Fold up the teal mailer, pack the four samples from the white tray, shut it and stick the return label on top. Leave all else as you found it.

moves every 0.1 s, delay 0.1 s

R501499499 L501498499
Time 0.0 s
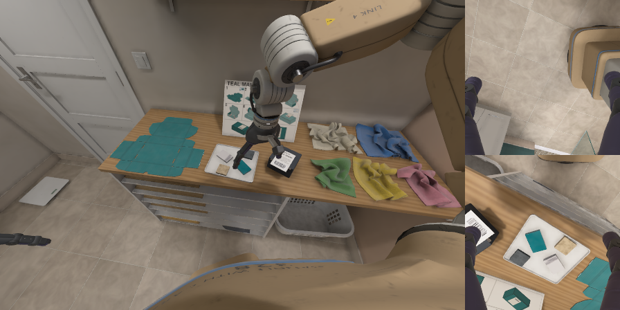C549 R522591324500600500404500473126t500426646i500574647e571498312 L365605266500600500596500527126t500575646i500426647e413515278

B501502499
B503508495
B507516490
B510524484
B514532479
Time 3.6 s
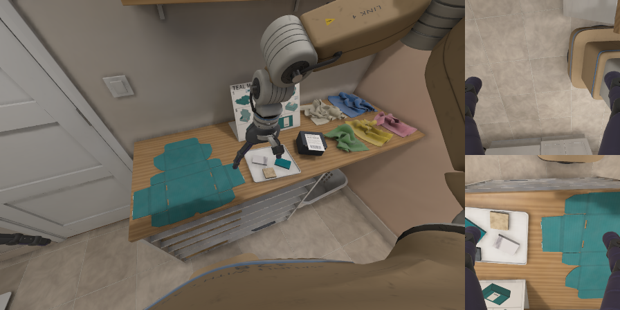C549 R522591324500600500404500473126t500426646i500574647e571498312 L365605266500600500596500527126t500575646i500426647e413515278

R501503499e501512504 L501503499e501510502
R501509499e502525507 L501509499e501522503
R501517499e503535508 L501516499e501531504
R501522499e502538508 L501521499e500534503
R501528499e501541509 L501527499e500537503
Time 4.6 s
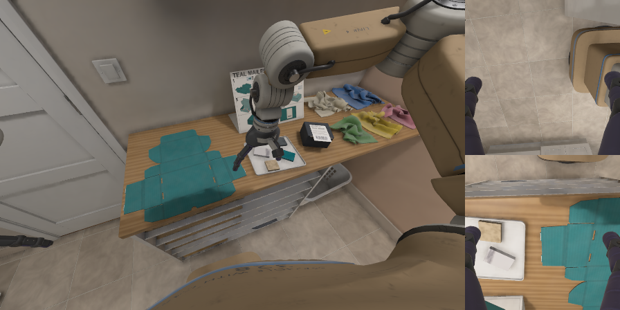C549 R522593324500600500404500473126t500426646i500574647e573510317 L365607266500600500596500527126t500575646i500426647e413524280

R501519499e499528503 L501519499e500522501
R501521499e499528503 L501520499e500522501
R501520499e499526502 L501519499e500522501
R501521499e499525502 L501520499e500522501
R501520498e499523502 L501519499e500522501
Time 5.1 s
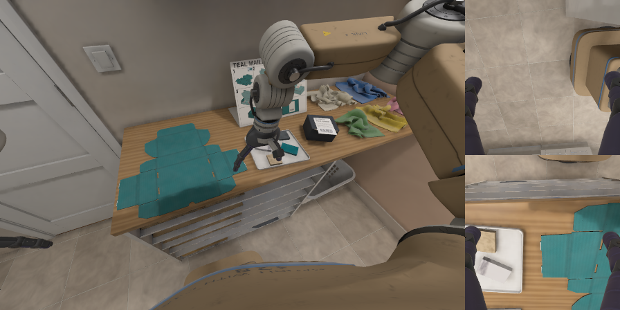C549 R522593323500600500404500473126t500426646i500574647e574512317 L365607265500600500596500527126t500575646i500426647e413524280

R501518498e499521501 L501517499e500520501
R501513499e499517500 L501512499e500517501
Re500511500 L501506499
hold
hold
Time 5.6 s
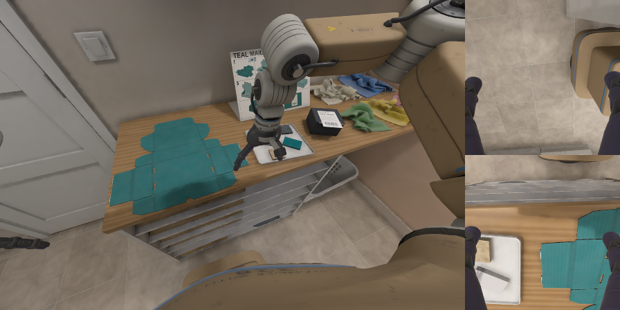C549 R523591322500600500404500473126t500426646i500574647e574511317 L366605264500600500596500527126t500575646i500426647e414523279

hold
hold
R497500504t500502500i500498500e495495499 L488470501505498511500t500498500i500503500e514467497
R493499509501500501500t500512500i500488500e492491497 L476444505510497523500t500488500i500512500e528441492
R492498510501500502500e492490497 L472443516516499528500t500488500i500512500e532452492
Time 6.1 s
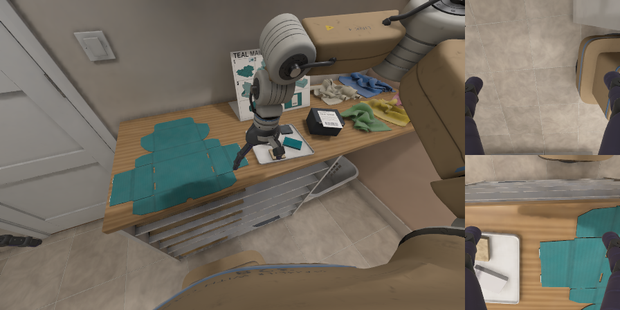C549 R521591324500600500404500473123t500430647i500569647e573510316 L360594266486599507595512529123t500570646i500431647e419511277

R492499510501500502500t500510499i500489499e492490497 L471459530521503530500t500490500i500511500e528482498
R491499512501500502500t500507499i500490499e491491496 L469479543524507532500t500493500i500511500e521509507
R491499512501500502500t500506500i500489500e491491496 L471493548524511532500t500494500i500511500
R491498511501500502500t500505500i500488500e492492497 L478501543522513531500t500495500i500511500
R491498510502500503500t500506500i500487500e494495498 L484503534520514529500t500494500i500511500
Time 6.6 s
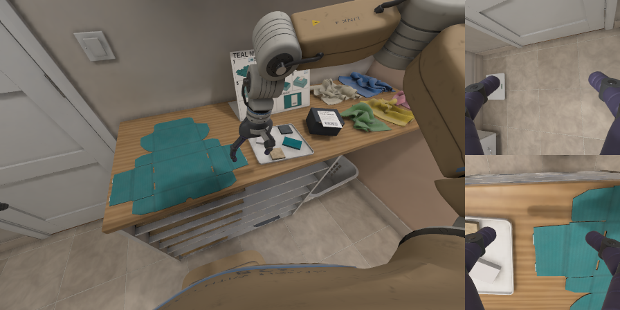C549 R516591331497600501404497473091t500444646i500551647e568504314 L344583287444569546583548530091t500556646i500449647e427514280

R492498511502500504500t500507500i500488500e496500500 L485498521518515527500t500493500i500511500
R492499510502500504500t500508500i500489500 L483492509515515525500t500492500i500511500e476548502
R494498508502500503500t500508500i500495500 L485486501509512520500t500492500i500505500e478558499
R495498505501500502500t500508500i500496500 L487483496503508514500t500492500i500505500e491579493
R497499505501500502500t500508500 L494482500501508510500t500492500e500594483
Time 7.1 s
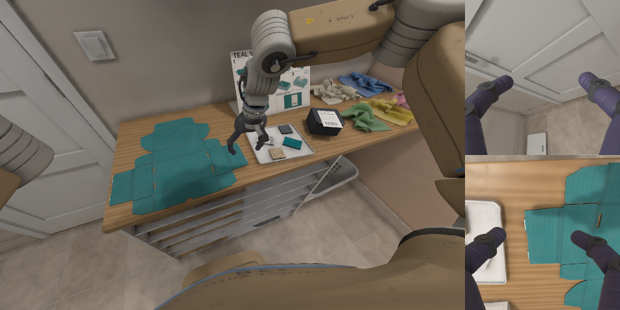C549 R512590336491600504404493473065t500457646i500538647e567504314 L336577294437534570566571524065t500543646i500462647e420542281

R497499504501500502500t500508500 L501483505500510508500t500493500e501585475
R496499506501500503500t500507499i500484497 L510485511498512507500t500498500i500509499e502567472
R494498509502500503500t500503500i500499500 L518486518494514507500t500488498i500522495e504553471
R493499511502500503500 L529494526490516505500t500494499i500507499e509547470
R492499511502500504500 L537503529487516504500t500499500i500493501e509542468
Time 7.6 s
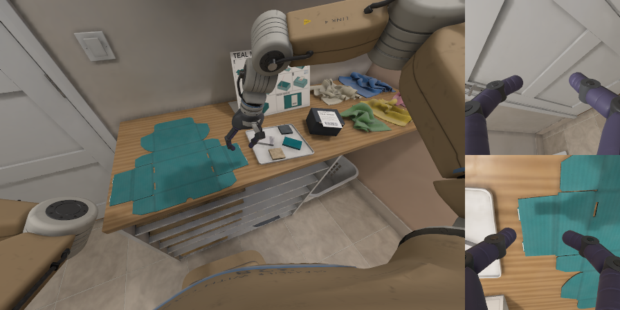C549 R509590341487599506405489472054t500464646i500534646e566506315 L344574305452538579562579500040t500532645i500476645e421579266

R492499510502500504500 L540510527485513504500t500505500e498541459
R492498511502500504500 L540513523482511507500t500504500i500491501e477537447
R491498511502500504500 L538506521482508511500t500502500e458524446
R491498510502500504500 L535492523486507516500e444502455
R492499511502500504500 L541481528492508519500e441484471
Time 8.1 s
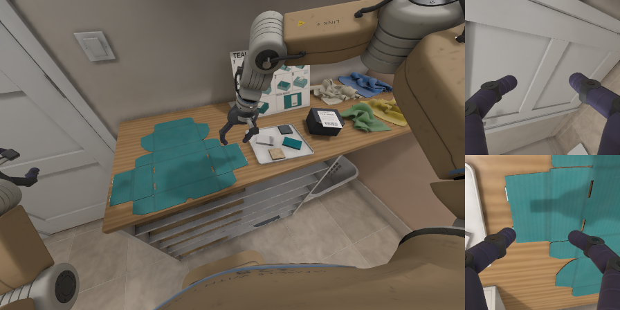C549 R504590347481598509405484472056t500464646i500535647e565507316 L360577317454552572547583470056t500537646i500465646e403593239

R492499511502500504500 L550476531498511520500e448471489
R492499511502500504500 L555479528501513518500e461468500
R492498511502500504500 L556487523502513516500
R493498510502500504500 L547497513502512514500
R492498510502500504500 L537504505501512513500
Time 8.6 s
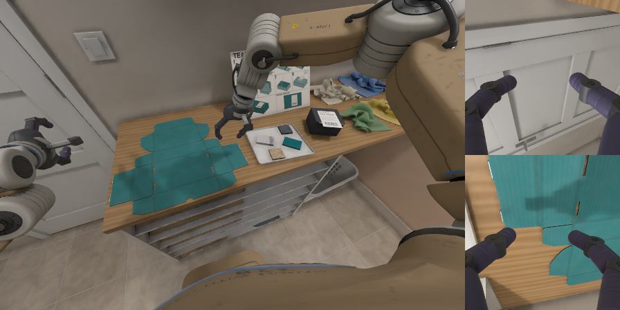C549 R499590353474596511407478471056t500464646i500535647e563509316 L383570330453538580512592464056t500537646i500464646e377572236

R493499509502500504500 L526509499500511512500
R494500508502500503500 L514511495501508510500e483463500
R495500507502500503500 L506513492501507510500e485457506
R495500507502500503500 L501512494502510512500e488474493
R494500509502500504500 L506513501503519517500
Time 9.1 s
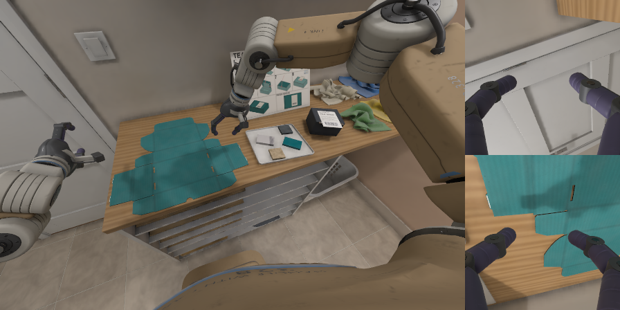C549 R495590358469594514408474470056t500464646i500535647e562511317 L388576330461524589483593467056t500537646i500464646e368553236

R493501509502500504500 L518515508503529518500
R493502510502500504500 L532515514500536516500
R493503510502500504500 L537513518495538512500
R495504509501501503500 L532509518489535510500
R496506506501500503500 L523505516483531510500e497468509
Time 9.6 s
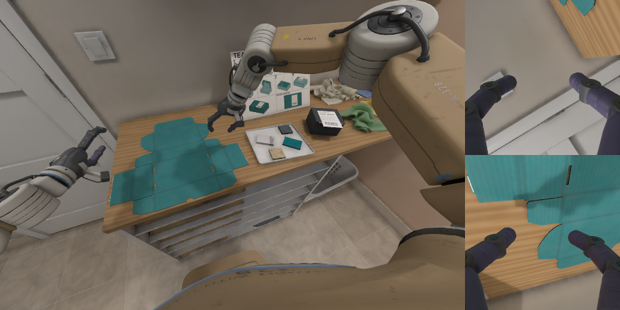C549 R491592364463592517410469470056t500464646i500535647e560515318 L403581339507523597448584484056t500537646i500464646e364547228

R498510503 L514503514477528512500e502464522
R500513502501500502500 L509507512470523514500e509462536
R500514501501501502500 L509518508462519518500e522459557
R501513501501501502500 L514528502460516521500e536461569
R501514501501500502500 L522538494463514521500e550471572
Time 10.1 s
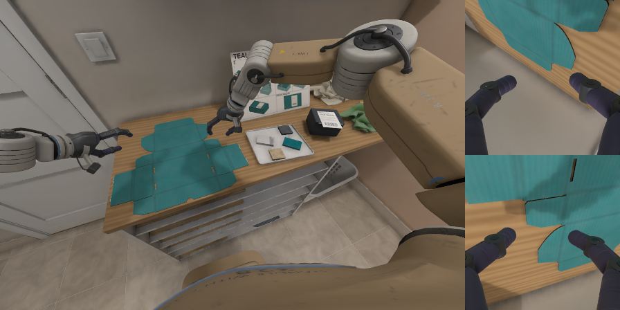C549 R490599365461590518411467470056t500464646i500535647e560520319 L410592343528573563420554473056t500537646i500464646e372529248

R501510500 L523535491472510516500
R500505498501500501500 L513519493485505509500
R500499498
hold
L501499499
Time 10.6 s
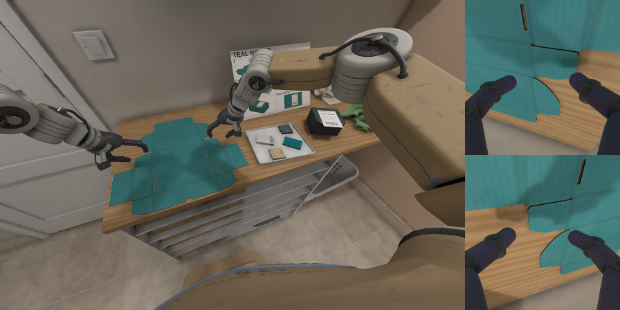C549 R490601366459589519411466469056t500464646i500535647e561522319 L415601340521589540411534470056t500537646i500464646e383524261

hold
hold
R502498498 L502498499
hold
L502498499
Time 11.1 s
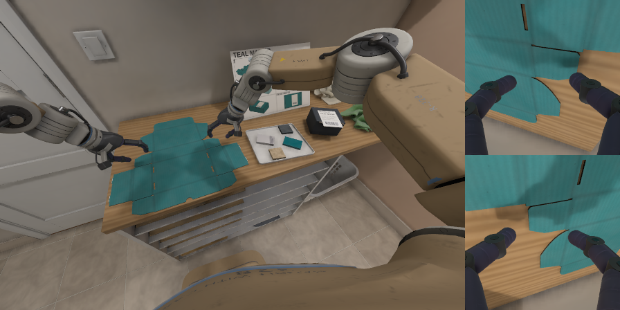C549 R490601365459589519411466470056t500464646i500535647e561522319 L416601340521589540411534470056t500537646i500464646e383524262

hold
hold
R497510497 L495510497
R493521497 L490521495
R494523497 L491523495
R497515497 L499515497
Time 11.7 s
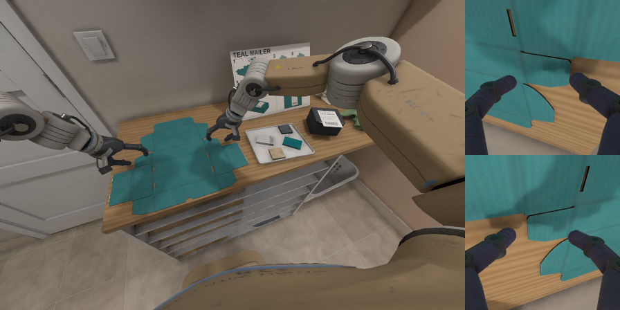C549 R488609365459589519411466470055t500464646i500535647e559527319 L413609339521589540411534470055t500536645i500464646e382528261

R499507492 L507507496
R498505487 L512504493
R499504486t500498501 L511504491t500501501
R501504486t500497501 L508503489t500502501
R504504485t500496501 L506503486
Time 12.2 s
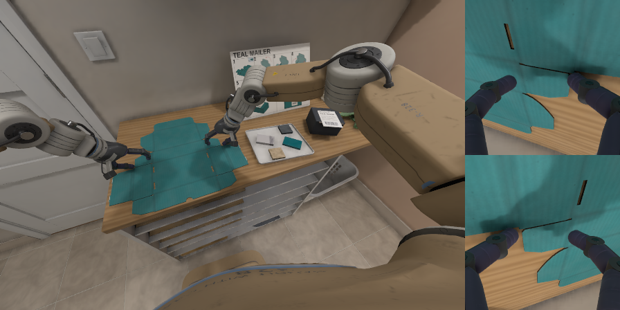C549 R487609361460589520411467469052t500467645i500535647e560527320 L416609337520589540411533470053t500534645i500464646e381529261

R505504483t500495502 L506503484t500504502
R505504484t500493502e507498501 L506503484t500505502
R505502487t500492502e506499501 L504502487t500507502
R505497493e503498500 L501496492
R504490499498501501500t500491501 L499488496t500508501
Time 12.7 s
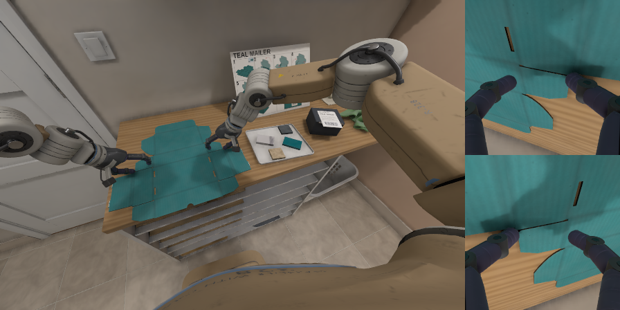C549 R488609356460589519411466469054t500465646i500535647e563525320 L417609332520589540411534470054t500534646i500464646e379529258

R496483498495506502500 L509479492498499500500t500507500
R486480493490513504500t500499500 L523474485497500502500t500500499
R479485489482523506500t500504499 L533482473495500505500t500497499
R477492488476532509500 L536494464494501507500e516485514
R475498487473536510500 L537501460493501508500t500498500
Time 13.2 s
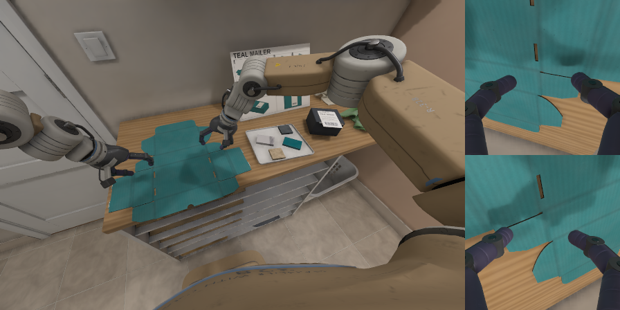C549 R481603353456589511411456507057t500462646i500535647e559526319 L428602322515593535409527468057t500538646i500464646e382522260

R474502487473537510500 L537502459492501509500
R472504485473537510500t500501500 L537503458492501509500
R472505485473538510500 L538502458492501509500e539483525
R473505485473538510500 L537502458492501508500e548480524
R473505484472538510500 L538502457492501508500e553477521
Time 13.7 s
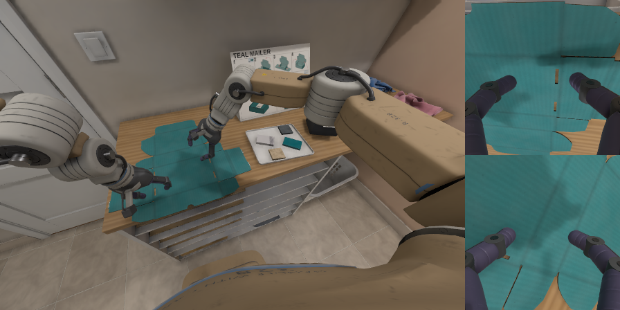C549 R466605346445584501448465578056t500463646i500535647e552538318 L446604300501597523406509467056t500537646i500464646e399514271

R472505484473538511500 L537503457494500507500e554479517
R473505484475536510500 L533503460495500505500
R472504484480528508500 L521501474
R473504485486519506500
R482502490493510503500
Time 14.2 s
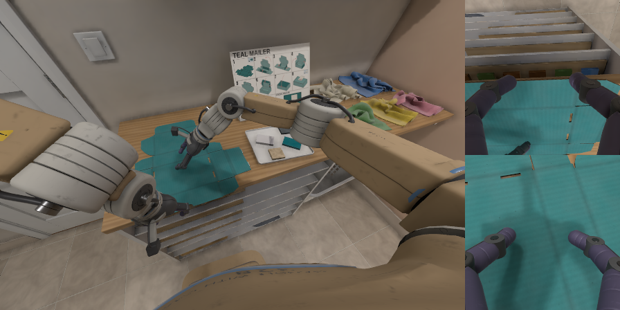C549 R451608339434575503502498600056t500463646i500535647e547550315 L458605285494598517406500467056t500537646i500464646e418508276

hold
hold
hold
hold
hold
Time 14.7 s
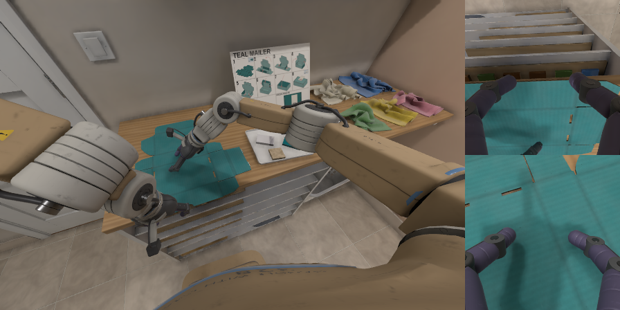C549 R449608338433574504505500600056t500463646i500535647e546551315 L458605285494599516405500467056t500537646i500464646e418508276

hold
R500498499 L500499498
hold
R500498498
L500498499
hold
R501503501t500493500i500507500e497505497 L500504500501500500500
R501511503500501500500e495511495 L499514503502501501500
R501515504i500506500e494513494 L498520505502501501500
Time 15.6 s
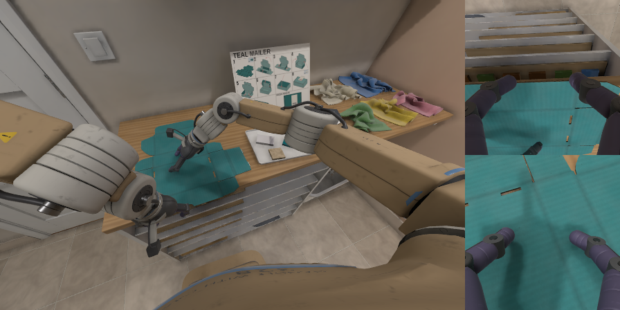C549 R449610339433574504506500600065t500458646i500540647e545553314 L458608286494598517405500468056t500537646i500464646e418510277

R501514502e495510495 L498520505502501501500
R501509499e497505497 L498518505502500500500
R501509498i500503500 L498516505
Ri500503501 L497510507501500500500
Ri500503501 L496503509
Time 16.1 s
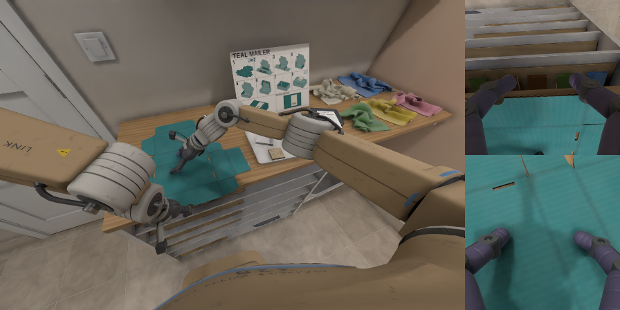C549 R448612340432573504506500600068t500457646i500541646e545555314 L456617289493598519405500468056t500537646i500464646e418518280

Ri500504501 L497496508
Rt500500501 L498489504
Ri500505502 L499484503
L498481505501500500500
Rt500499501 L497480507503500501500t500499500
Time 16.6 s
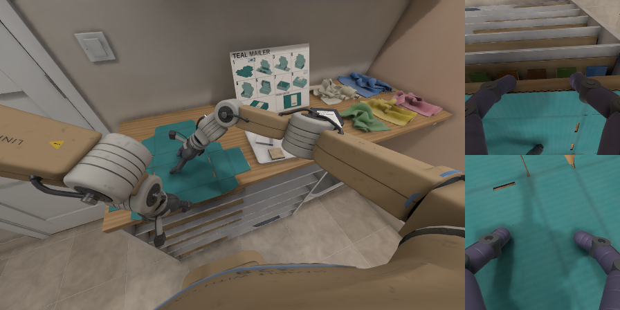C549 R448612340432573504506500600068t500458646i500542646e544555314 L456612292494598520405500468056t500537646i500464646e416515279

Ri500505501 L496479510504500502500
Rt500498501 L495479513505500502500
L494481517505500502500
Rt500497500i500505501 L494484519505501502500
L493487521505501502500
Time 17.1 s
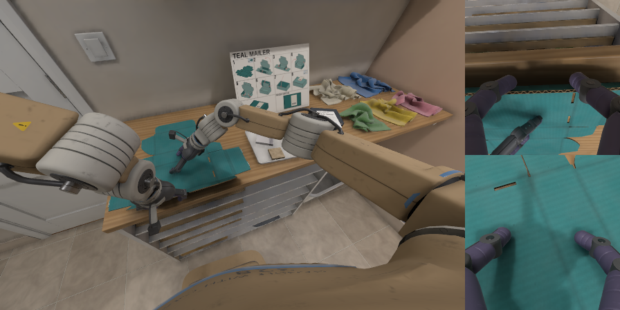C549 R448612340432573504506500600068t500458646i500542647e544555314 L453603299491596527405500468056t500537646i500464646e415509277

L492491522504500501500t500498499i500499500e498494497
Ri500506501 L492495522504500501500
Rt500496501 L492498522
L492501522502500501500
L492505522502500501500
